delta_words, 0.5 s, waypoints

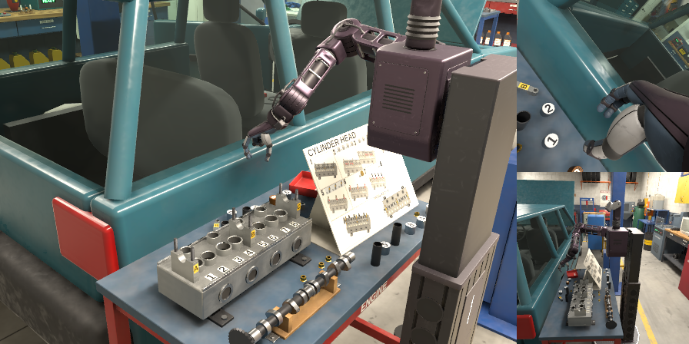R 9 570 1366, 1 100 0, -92 1 40, 42, tips 13 12 104, 20 66 105, 5 67 105, -9 34 56, -18 33 50. Base. Camera 1559, 1 41 91, 100 -2 0

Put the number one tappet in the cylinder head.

R left 7 down 135 near 16 ccw 13 open 1t500500500i500499500m500500500r500500499l500500500
